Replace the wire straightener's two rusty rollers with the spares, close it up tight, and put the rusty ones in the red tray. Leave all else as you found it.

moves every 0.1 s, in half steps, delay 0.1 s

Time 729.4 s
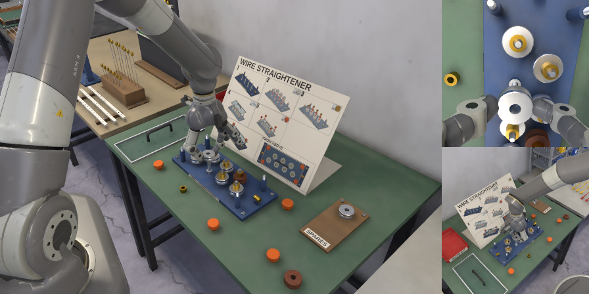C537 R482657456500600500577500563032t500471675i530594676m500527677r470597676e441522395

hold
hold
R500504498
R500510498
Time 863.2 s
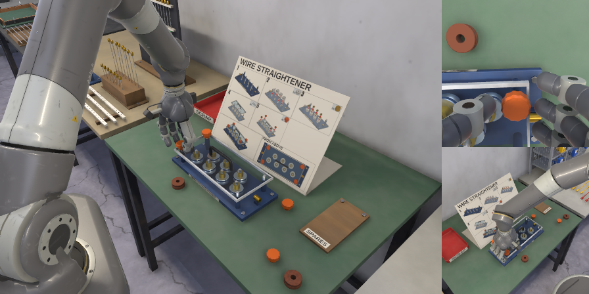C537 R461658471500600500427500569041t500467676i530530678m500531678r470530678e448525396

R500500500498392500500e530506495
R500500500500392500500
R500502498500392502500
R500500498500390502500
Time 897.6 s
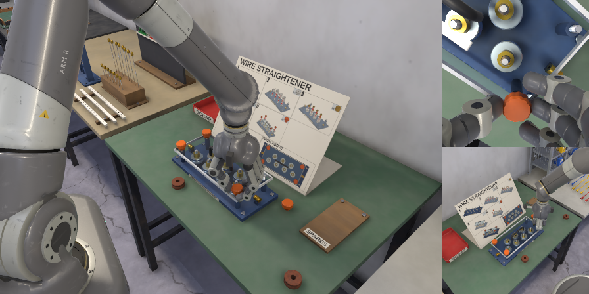C537 R502658419500600500587500451026t500476676i530516676m500525679r470516676e441517389

R502498498500612500500
R502498498500612500500
R502498498498612500500
R502498496498612500500
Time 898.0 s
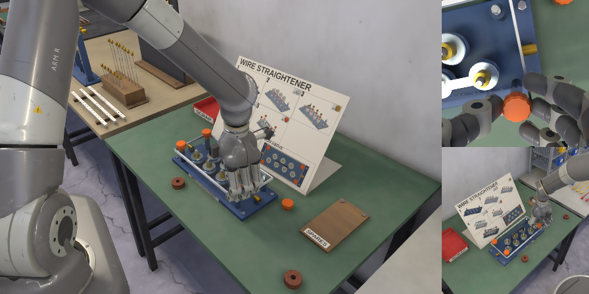C537 R503658419500600500520500402026t500476676i530516676m500526679r470516676e433523397

R500500496500612500500
R500500496500612500500
R500498496500610500500
R498498496500612500500
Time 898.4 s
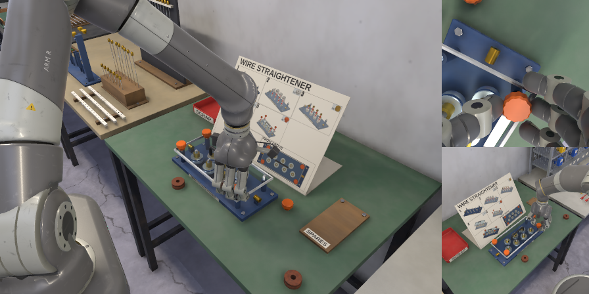C537 R503658419500600500439500421026t500476676i530516676m500526679r470516676e424531405

R498498496500612500500
R498498496498604500500
R498498498498564500500
R498498498500522500500
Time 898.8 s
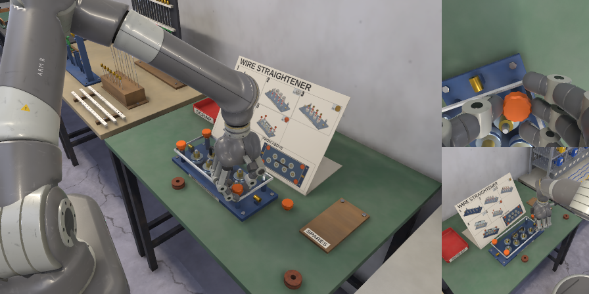C537 R503658419500600500401500487026t500476676i530516676m500525679r470516676e417541412

hold
hold
Rt500505498m500494498
R498498498500496500500t500501500m500500501
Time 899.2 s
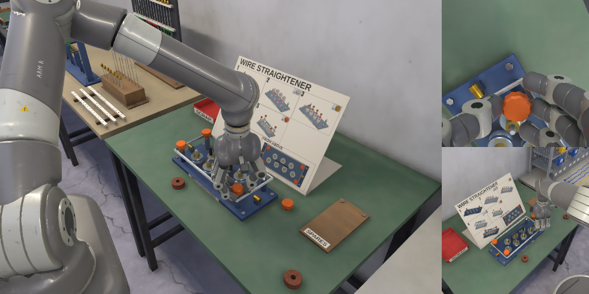C537 R503658419500600500400500491027t500476676i530516676m500526679r470516676e417541412

R498498498500488500500t500498500i500502500m500502500r500502500
R498498498500474500500t500497500i500503500m500503500r500503500
R498500498500436500500t500497499i500505500m500504499r500505500
R498500500500402500500t500494500i500510501m500506500r500510501
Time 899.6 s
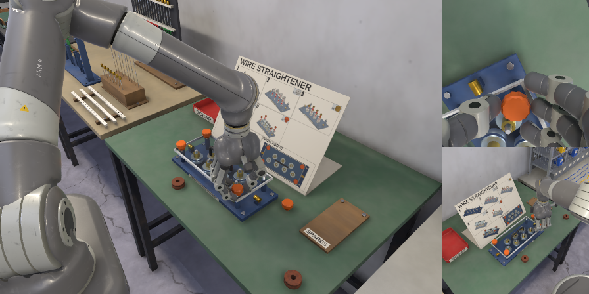C537 R503658419500600500406500466033t500472676i530519676m500528679r470518676e419537410

R500500500500388500500t500493499i500510501m500503499r500510501
R500500500500384500500t500495500i500509501r500509501
R500500500500386500500t500498500i500505501m500499499
R500498498500386500500i500503501m500499500r500503501
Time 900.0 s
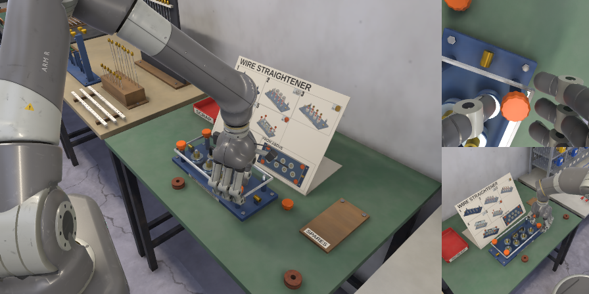C537 R503658419500600500465500406041t500466676i530529677m500531678r470529677e428527401

R500498498500386500500t500501500
R500498500500386500500
R500500500500384500500
R500500500500386500500
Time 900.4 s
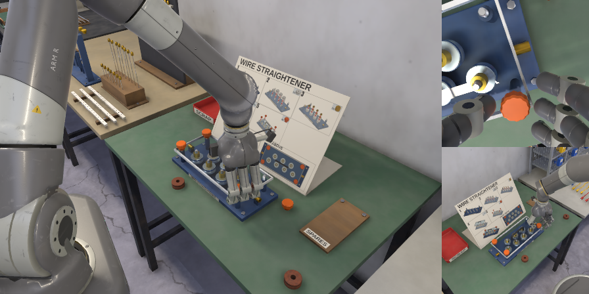C537 R503658419500600500551500414040t500467676i530530678m500531678r470530678e437519393

R500500500500386500500e533482470
R500498500500386502500
R500498500500386502500
R502500498500386500500
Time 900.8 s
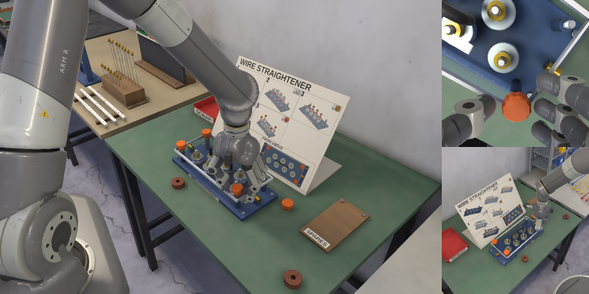C537 R503658419500600500599500485040t500467676i530530678m500530678r470530678e445516386

R500500498500386500500
R500500500500386500500
R500500500500386502500
R500500500500386502500
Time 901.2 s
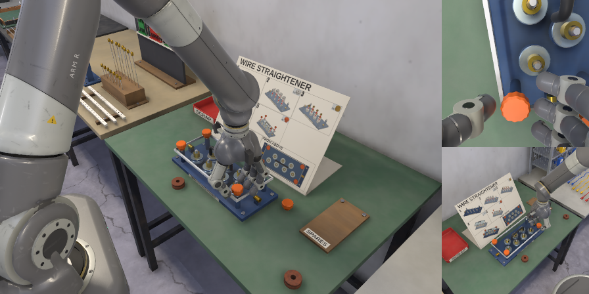C537 R503658419500600500575500567040t500467676i530530678m500530678r470530678e453513379

R500498500500386500500e524496477
R500498500500386500500
R500500500500386502500
R502500500500386502500
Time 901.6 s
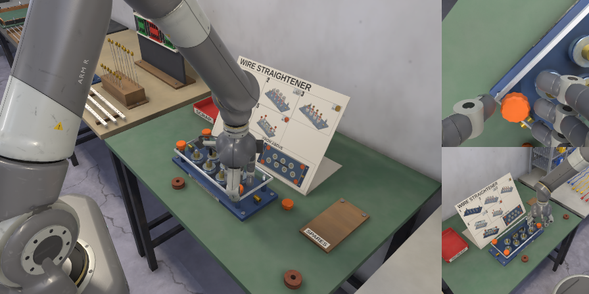C537 R503658419500600500496500600040t500467676i530530678m500530678r470530678e459513374

R500500500500386500500
R498500500500386500500
R498500498500386500500
R502500498500386500500e522502480
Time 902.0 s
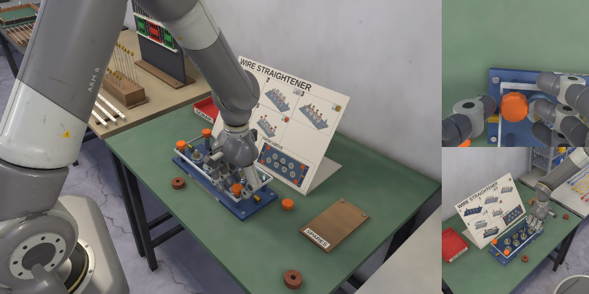C537 R503658419500600500420500560040t500467676i530530678m500530678r470530678e465513368

R500500500500386502500
R500500502500386502500
R502500500502384500500
R500500498502392500500
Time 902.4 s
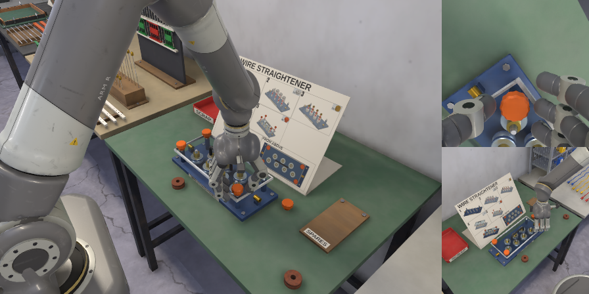C537 R503658419500600500403500476040t500467676i530530678m500530678r470530678e471514363

R498500500500434500500
hold
hold
hold
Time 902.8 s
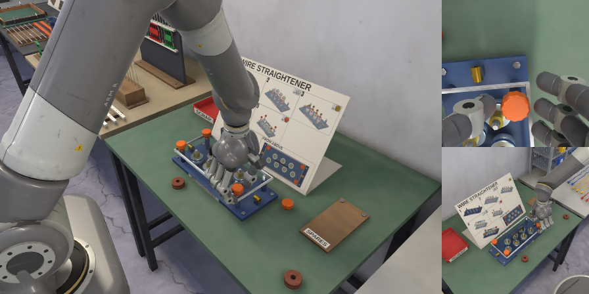C537 R503658419500600500414500449040t500467676i530530678m500530678r470530678e473514361

Rt500504500i500496500m500496500r500496500
Rt500512500i500489500m500488500r500488500
Ri500489500r500489500
Rt500503499i500498499m500498499r500498499
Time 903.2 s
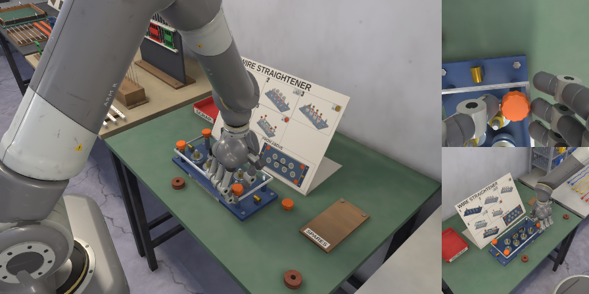C537 R503658419500600500414500450028t500473676i530522678m500524679r470522678e473514361

Rt500506497i500500499m500497498r500500499
Rt500511495i500498498m500494497r500498498
R500500498500504500500t500513496m500493498
R500498498500530500500t500513496i500495499m500491498r500495499
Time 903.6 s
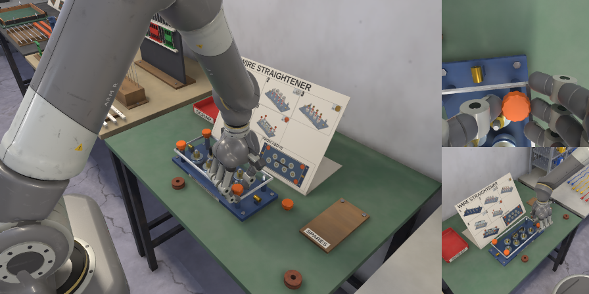C537 R503658419500600500413500451027t500475675i530520676m500525678r470520676e473514361

R498498498500562500500
R498498498500588500500i500497500m500490497r500497500e474494521
R498498498500604500500t500512496m500489497
R496500498500612500500t500513496i500498500r500498500
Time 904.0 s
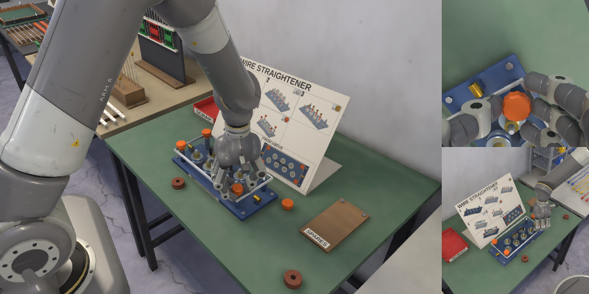C537 R503658419500600500400500509027t500475675i530517676m500525678r470516676e469513365

R496500498500614500500
R496498498500614500500
R496498500498614500500m500488497
R496500500498614500500
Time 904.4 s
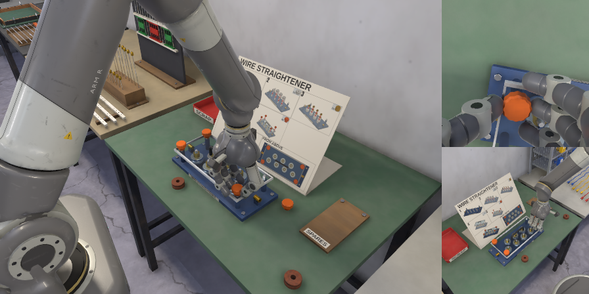C537 R503658419500600500443500582026t500476675i530515676m500526678r470515676e463513370

R496500500500614500500t500513496i500499500m500487497r500499500e467500528
R496498502500612500500
R498498502500612500500
R498500502500612500500
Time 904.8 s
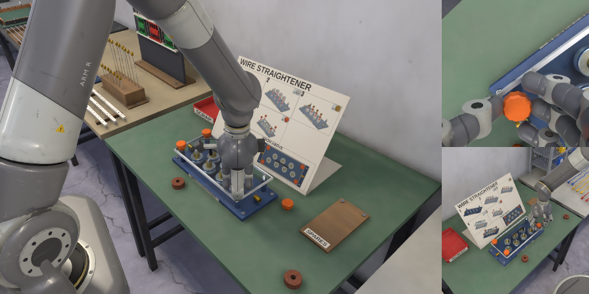C537 R503658418499600500524500597026t500476676i530515676m500526679r470514676e457513375

R498500502500614498500
R498500504498614500500
R500500504498612500500
R502500504500612500500
